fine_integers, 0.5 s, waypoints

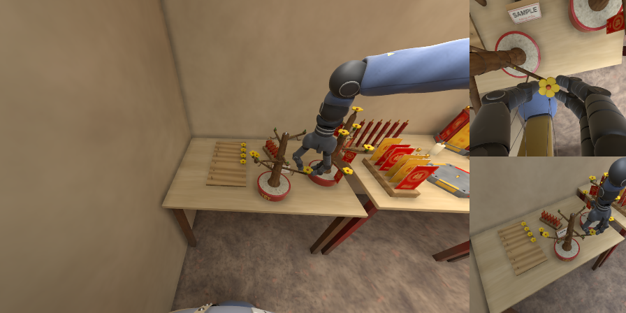R 621 -285 244, 0 0 -100, -28 -96 0, 28, tips 0 -26 176, 15 24 178, -15 24 178. Base. Head 3 41. Camera 140 -2 720, 75 4 -66, 5 -100 0
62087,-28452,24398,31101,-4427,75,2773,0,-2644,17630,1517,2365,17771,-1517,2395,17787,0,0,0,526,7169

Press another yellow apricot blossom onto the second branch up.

62080,-28420,24309,31118,-4430,85,3726,0,-3070,17644,1517,2916,17789,-1517,2811,17799,3,2,4,524,7169
